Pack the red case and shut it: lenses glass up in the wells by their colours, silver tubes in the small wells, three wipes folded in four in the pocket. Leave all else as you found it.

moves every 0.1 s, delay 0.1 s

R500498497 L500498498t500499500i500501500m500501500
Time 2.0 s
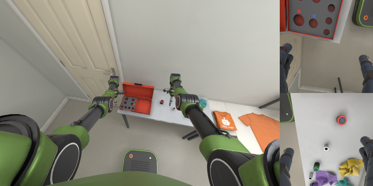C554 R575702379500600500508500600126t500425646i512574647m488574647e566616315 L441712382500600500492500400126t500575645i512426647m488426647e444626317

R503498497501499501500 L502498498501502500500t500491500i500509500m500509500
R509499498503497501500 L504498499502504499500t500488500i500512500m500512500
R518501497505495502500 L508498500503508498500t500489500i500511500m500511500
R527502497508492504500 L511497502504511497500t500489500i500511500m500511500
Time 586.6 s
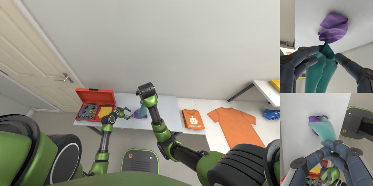C553 R501649346500600500522500402000t500501644i512505648m488497644e536649271 L474696342569568523468500595032t500525645i512476647m488476647e442651226

B500540500
B500547500
B500547500
B500542500
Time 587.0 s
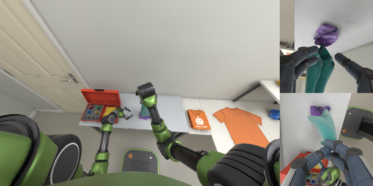C554 R501652343501600500522500402000t500501644i512505648m488497644e538652269 L475698340570568523469500595032t500525645i512476647m488476647e444654224

B500530500
B500514500
hold
hold
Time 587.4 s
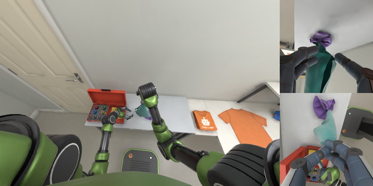C554 R509652340500600500521500402000t500501644i512505648m488497644e545652264 L482698336570568523469500595032t500525645i512476647m488476647e450653221

hold
hold
hold
hold
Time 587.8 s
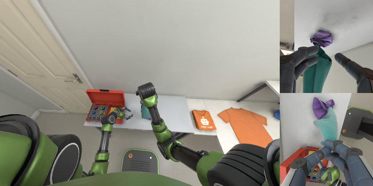C554 R501654341500600500522500402000t500501644i512505648m488497644e537654267 L475700338569568524468500595032t500525645i512476647m488476647e443655222

hold
hold
hold
hold
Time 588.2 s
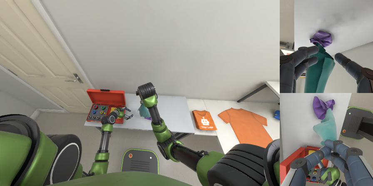C554 R504653341500600500522500402000t500501644i512505648m488497644e540653266 L477700337569568524468500595032t500525645i512476647m488476647e446655221

hold
hold
hold
hold
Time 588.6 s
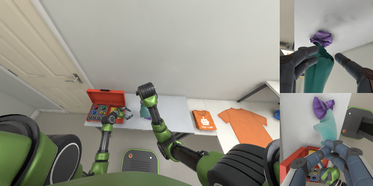C554 R503653341500600500522500402000t500501644i512505648m488497644e540653266 L477700337569568524468500595032t500525645i512476647m488476647e446655221

hold
hold
hold
hold
